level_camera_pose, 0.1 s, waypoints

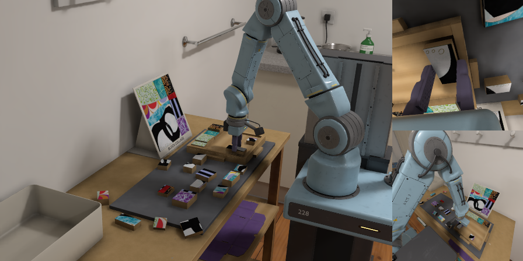R 156 692 1572, 0 100 0, -42 0 -91, 32. Camera 757, 1 37 93, 100 -3 0
R539673643500600500458500409032

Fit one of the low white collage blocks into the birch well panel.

R539674643500600500457500410023
